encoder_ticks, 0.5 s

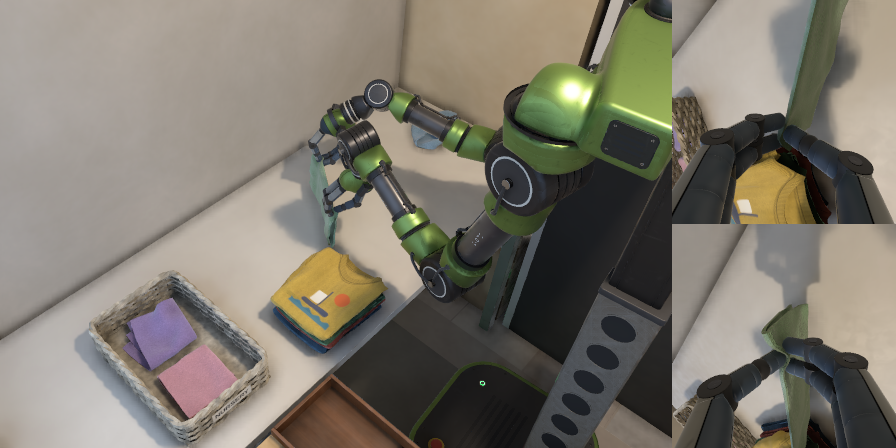R joints -10 26 77 42 -55 132, 709 -11 963, 24 28 -93, -61 -70 -37, 0, tips 0 -7 142, 12 7 144, -12 7 144. L joints -16 12 104 15 -112 74, 562 117 963, 40 30 -87, -47 -74 -48, 0, tips 0 8 142, 12 -7 144, -12 -8 145. Torso joints 687. Base. Camera -140 978 2050, 44 -54 -72, -77 -64 1
1930,2340,2920,2528,1421,3550,0,0,-7,142,12,7,144,-12,7,144,1870,2189,3232,2215,778,2886,0,0,8,142,12,-7,144,-12,-8,145,687,0,0,2048

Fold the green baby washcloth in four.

1930,2340,2920,2528,1421,3550,0,0,16,128,12,-11,134,-12,-11,135,1870,2189,3232,2215,778,2886,0,0,-15,128,12,12,134,-12,12,135,687,0,0,2048
